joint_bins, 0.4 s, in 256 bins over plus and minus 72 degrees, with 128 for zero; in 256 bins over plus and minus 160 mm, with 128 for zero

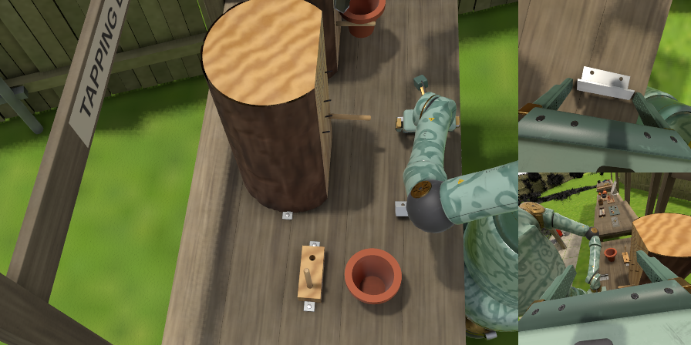R joints 70 33 -32 91 -93 105 -78, 464 -96 532, -17 91 -37, 98 20 5, 110. L joints 61 17 -106 94 62 -54 -150, 350 -41 35, 9 -40 -91, -97 -23 0, 110. Torso joints 397. Base. Camera 320 789 1384, 25 -41 -88, -95 -28 -14

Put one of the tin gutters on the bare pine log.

128 128 128 128 128 128 128 255 126 125 127 121 128 131 125 254 128 128 128 128
